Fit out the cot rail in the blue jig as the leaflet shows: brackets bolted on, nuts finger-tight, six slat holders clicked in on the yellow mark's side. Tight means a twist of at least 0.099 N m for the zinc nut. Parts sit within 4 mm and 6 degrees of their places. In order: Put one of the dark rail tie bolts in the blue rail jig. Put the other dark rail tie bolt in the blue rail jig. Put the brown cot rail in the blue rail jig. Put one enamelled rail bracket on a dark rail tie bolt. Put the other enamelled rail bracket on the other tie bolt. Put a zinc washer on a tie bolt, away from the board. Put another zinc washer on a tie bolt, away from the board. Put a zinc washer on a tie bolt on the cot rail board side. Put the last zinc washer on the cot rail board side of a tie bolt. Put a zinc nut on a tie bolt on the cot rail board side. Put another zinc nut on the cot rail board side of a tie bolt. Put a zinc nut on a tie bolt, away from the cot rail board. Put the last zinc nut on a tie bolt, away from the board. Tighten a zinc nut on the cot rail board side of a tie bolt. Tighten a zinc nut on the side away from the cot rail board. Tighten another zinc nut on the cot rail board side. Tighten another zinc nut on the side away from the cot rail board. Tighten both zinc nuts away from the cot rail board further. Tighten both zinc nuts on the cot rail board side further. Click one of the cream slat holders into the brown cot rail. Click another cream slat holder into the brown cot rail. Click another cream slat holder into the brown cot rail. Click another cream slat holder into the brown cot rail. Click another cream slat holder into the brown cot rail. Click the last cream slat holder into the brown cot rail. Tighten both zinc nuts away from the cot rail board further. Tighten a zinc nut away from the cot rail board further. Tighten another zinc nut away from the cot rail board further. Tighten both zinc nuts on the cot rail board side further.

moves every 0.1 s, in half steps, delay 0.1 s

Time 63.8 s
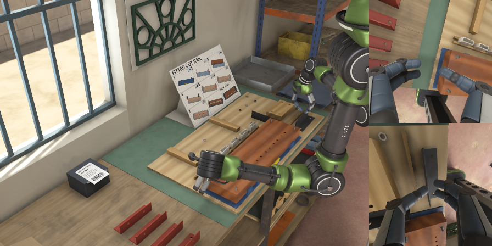C533 R637738646517598487577479440009t500488642i512514645m488514645e672692563 L512726505475591534553483583031t500524629i512476631m488476631e601692472

Rt500501500i500499500m500499500 L491490495468554569500t500494497i500505498m500504498
Rt500507498i500494499m500495499 L493490493465558562500t500498499i500502499m500502499
Rt500498501i500501501m500501501 L493492493461560560500t500495498i500504499m500504499
Rt500502500i500498500m500498500 L493492493456562553500t500503502i500499501m500500501
Rt500494502i500504501m500503501 L493492495454562551500
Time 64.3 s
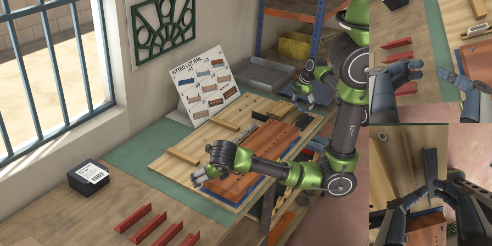C533 R637738646517598487577479440007t500489643i512512645m488513645e672692563 L509724504446578531578533553022t500519627i512480629m488480629e609692472

L493492493453564545500
L493492493449566541500
Rt500498501 L491490493448568536500
L491490495446570532500
L491492495445570526500
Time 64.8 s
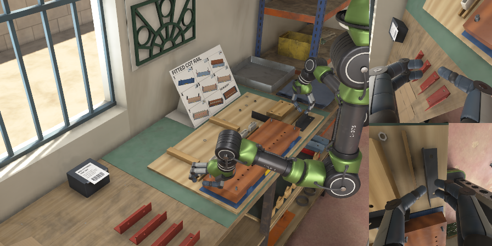C533 R637738646517598487577479440015t500483645i512516646m488516646e672692563 L507722503437570533573568497026t500522629i512479630m488479630e612692471

L491492495443570522500
L491490495442570516500
L489490495440570511500
L487488494439570505500
L487488494439570501500
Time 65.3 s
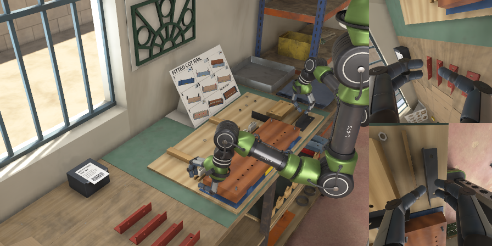C533 R637738646517598487577479440016t500483645i512516646m488516646e672692563 L504720502444575535544563436026t500522629i512479630m488479630e607692471

L485486494440570495500
L485484494441570487500
L481482492444570480500
L477482491447570474500
L473482491455572467500
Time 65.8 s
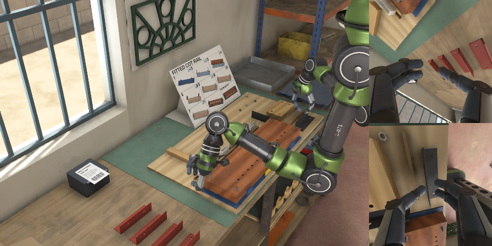C533 R637738646517598487577479440016t500483645i512516646m488516646e672692563 L501718501464590524503526404026t500522629i512479630m488479630e597692475

L473480491462574461500
L473480489470578462500
L473480487477582469500
L475480487486588482500
L479482488491590493500
